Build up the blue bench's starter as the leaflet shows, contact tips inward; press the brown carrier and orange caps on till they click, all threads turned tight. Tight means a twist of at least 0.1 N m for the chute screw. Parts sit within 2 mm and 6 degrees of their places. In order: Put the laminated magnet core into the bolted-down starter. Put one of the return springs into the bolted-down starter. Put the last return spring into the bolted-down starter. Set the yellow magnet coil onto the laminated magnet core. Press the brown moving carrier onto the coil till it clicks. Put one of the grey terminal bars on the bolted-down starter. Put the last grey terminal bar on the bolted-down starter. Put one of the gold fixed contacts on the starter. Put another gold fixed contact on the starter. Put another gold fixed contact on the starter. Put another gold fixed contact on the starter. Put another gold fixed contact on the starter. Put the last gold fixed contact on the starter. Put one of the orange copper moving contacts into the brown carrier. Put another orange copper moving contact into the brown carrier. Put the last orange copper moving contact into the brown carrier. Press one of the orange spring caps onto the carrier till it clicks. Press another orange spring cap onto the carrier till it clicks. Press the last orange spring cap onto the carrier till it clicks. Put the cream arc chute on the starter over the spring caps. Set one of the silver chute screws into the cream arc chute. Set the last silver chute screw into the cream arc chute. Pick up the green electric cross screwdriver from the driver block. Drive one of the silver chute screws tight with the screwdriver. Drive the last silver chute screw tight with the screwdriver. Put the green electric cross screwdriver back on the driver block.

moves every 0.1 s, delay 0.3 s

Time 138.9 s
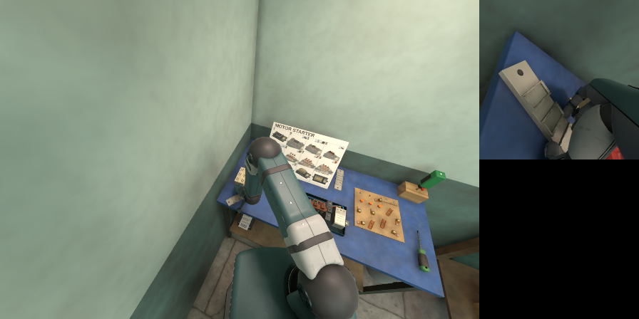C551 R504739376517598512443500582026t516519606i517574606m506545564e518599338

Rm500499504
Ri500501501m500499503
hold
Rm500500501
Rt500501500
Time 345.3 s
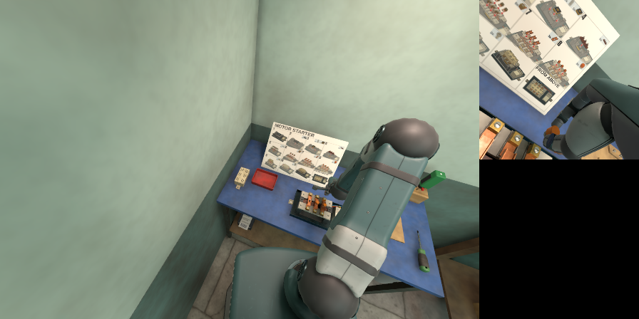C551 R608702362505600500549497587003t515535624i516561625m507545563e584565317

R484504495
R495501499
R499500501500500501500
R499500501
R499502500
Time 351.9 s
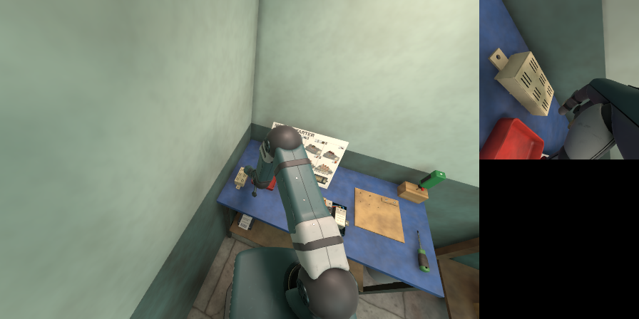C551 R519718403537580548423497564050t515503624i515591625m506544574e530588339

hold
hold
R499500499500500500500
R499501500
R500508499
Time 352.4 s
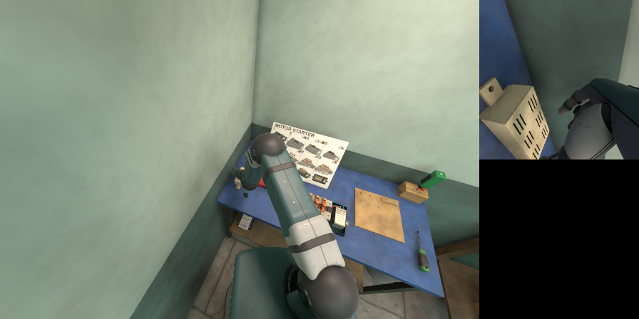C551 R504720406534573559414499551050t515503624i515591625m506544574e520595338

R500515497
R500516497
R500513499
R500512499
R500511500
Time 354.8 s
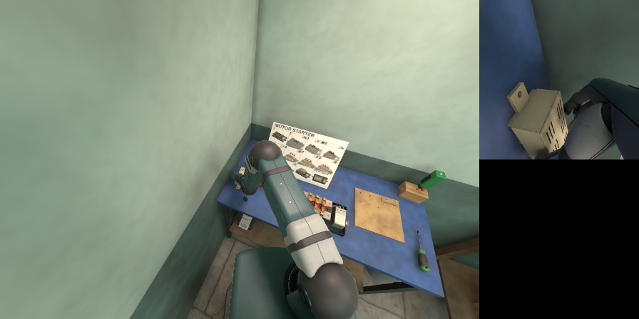C551 R503730405533573560414498550038t515509624i515580626m506544571e519604340

R500499502495504503500
R500499504490507506500
R499498505489510508500
R499498505489510508500
R499499505489511508500
R499499505489512509500
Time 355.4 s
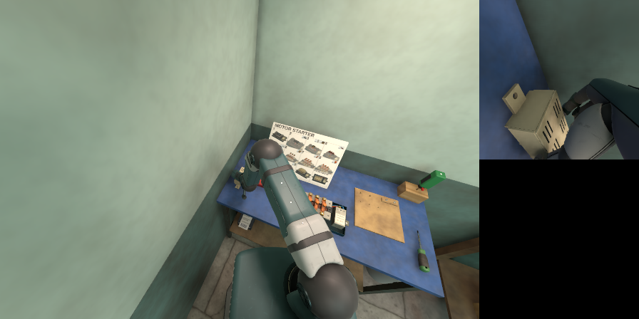C551 R503729405532580550418498557038t515509625i515580626m506544567e520602340

R499499505491512509500
R500499505492512509500
R500499505492512509500
R500499505493513509500
R500499505494513509500
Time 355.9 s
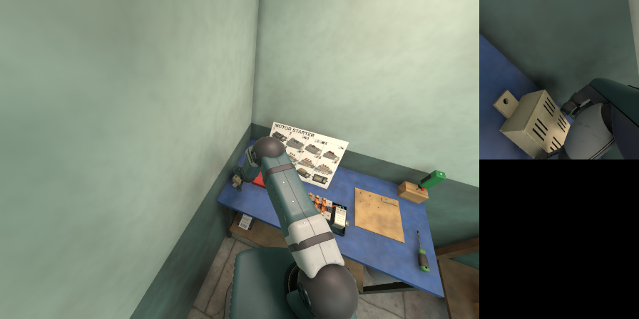C551 R502729407527592529430498572038t515509625i515580626m506544567e521600340

R500500505494513509500
R500500505494513509500
R500499504495513509500
R500500503498508506500
hold
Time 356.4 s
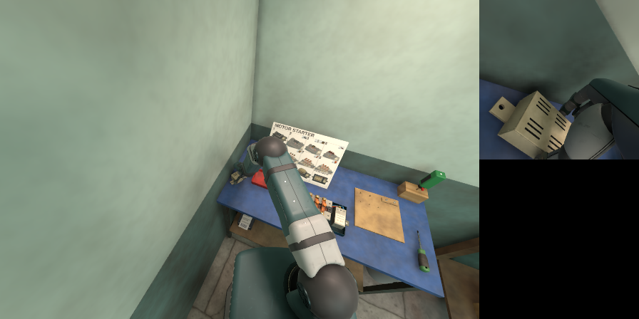C551 R502729409514599510453498588038t515509625i516580626m506544567e523600340

R501500500500500500500
hold
R500500500500501501500
R500500500498506504500
R500500501497510507500
R501500501498508505500
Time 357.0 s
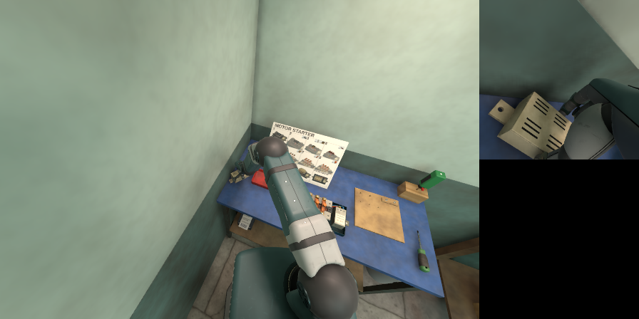C551 R502729410508600505462498592038t515509625i516580626m506544567e523600340

hold
R500500500
R500500500500500500500
Rt500504500i500496500m500500499
Rt500501500i500499500
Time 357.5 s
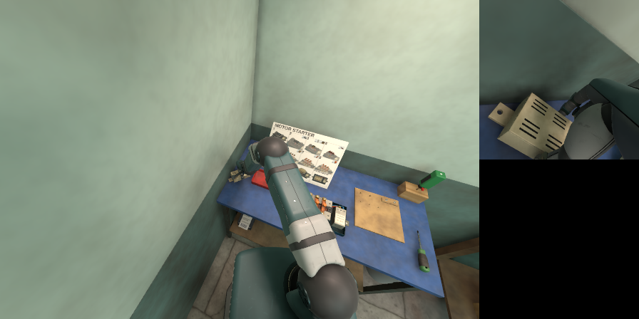C551 R501729410501600502472498596038t515509625i516580626m506544567e524600340

Rt500499500i500501500m500500501
Rt500497500i500503500m500500501
Rt500497500i500503500
hold
Rt500501500i500504500m500500502
Ri500503500m500500504
Rm500500505
Rm500500504
hold
Rt500504500i500498500m500500502
hold
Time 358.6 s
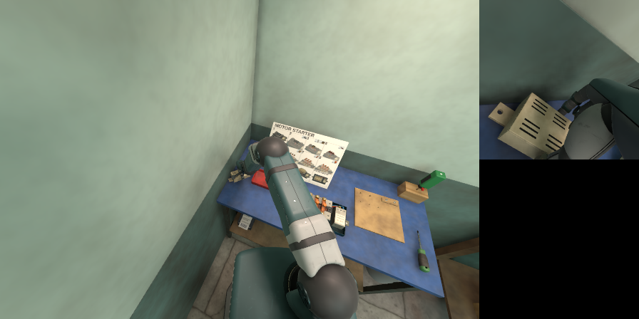C551 R501729410501600502472498596043t515507625i515586626m506544570e524600340

hold
Rt500504500i500498500
hold
Rt500498500i500498500
Rt500502500m500500499
Rt501510499i501491499m500500497
Rt501518498i501484498
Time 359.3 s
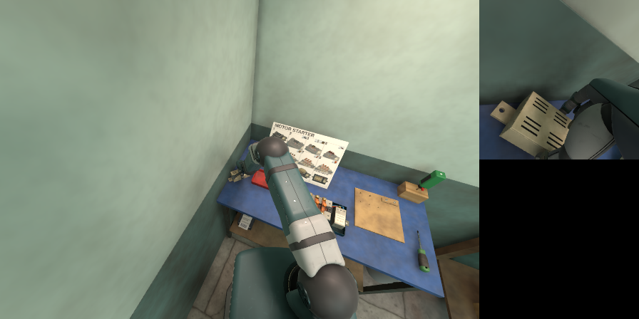C551 R501729410501600502472498596036t515512625i515583626m506544573e524600340

Rt501518498i501484498m500500497
Rt501520497i501481497m500500497
Rm500500497
Rm500500497
Rm500500497
hold
R500496500m500500497
R500478500
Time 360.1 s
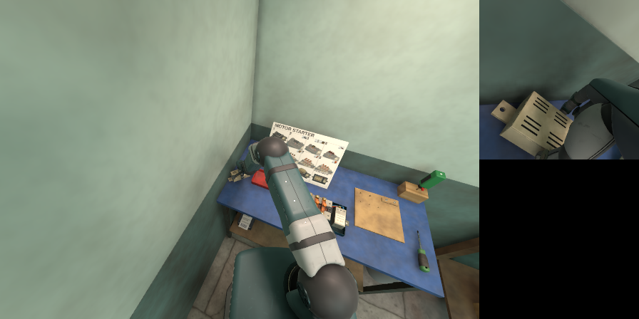C551 R501729410501600502472498596034t515514624i515582625m506544568e524600340

R501458499m500500497
R504449499500501500500
R509449499500502500500
R520455498499503500500m500501499
R530462496499505500500
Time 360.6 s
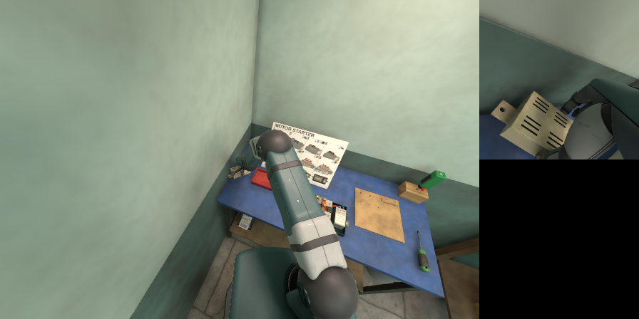C551 R502717410501600502472498596034t515514624i515582625m506544564e524592339

R540472494500507500500
R546482492500508500500
R550490490499509500500
R551496488499509500500
R551499485500509500500
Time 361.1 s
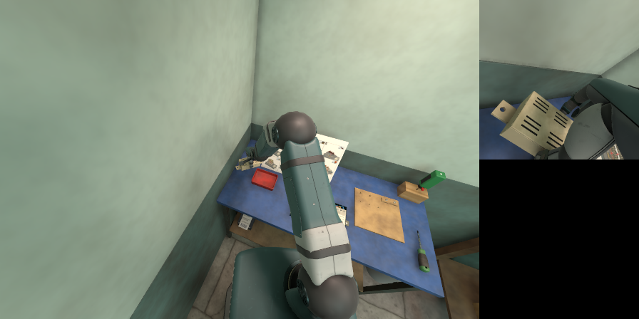C551 R517697408501600503481498598035t515514624i515582625m506545563e532572332

R550500483500509500500
R550500481499510500500
R549499480500510500500
R549500477500510499500
R548500475500510499500
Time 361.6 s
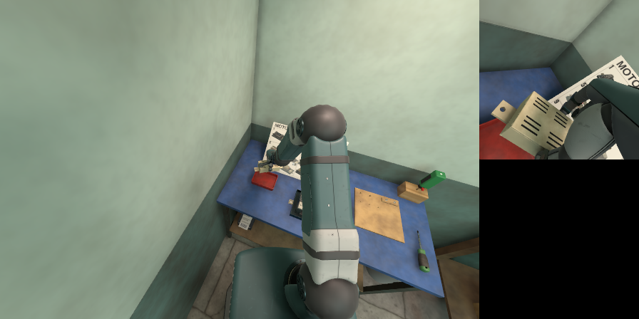C551 R540695401501600502497498600035t515514624i515582625m506545563e545566329

R546500473500510500500
R545500471499510500500
R544500469499510500500
R542499467500511500500
R540500464500511500500
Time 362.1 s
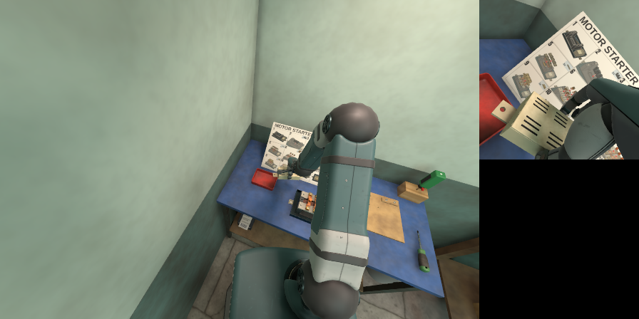C551 R568695386502600502519498598035t515514624i515582625m506545563e558562325

R539500462500511499500
R537500461499511499500
R534502461499511500500
R528512465500510500500
R521520471500508500500
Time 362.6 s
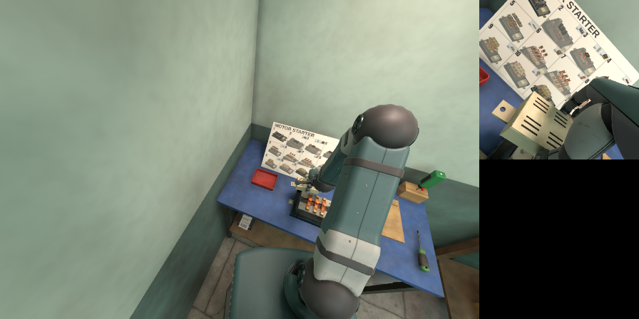C551 R589695367502600502538498592035t515514624i515582625m506545563e570558318

R512516483
R506506494
hold
R501499499500500500500
R501501500499500500500
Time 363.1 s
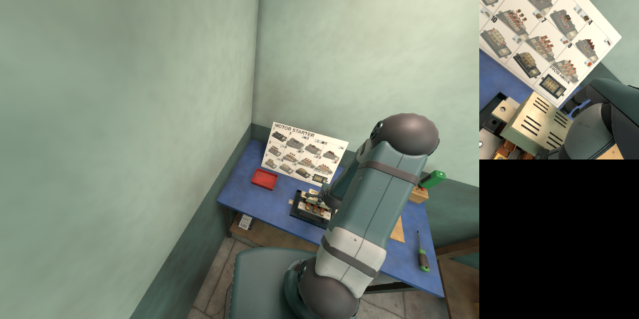C551 R599702353502600501551498586035t515514624i515582625m506545563e580562316

R503508503494500504500
R505513506489501507500
R504512505492501505500
R502509502497500502500
R500507500
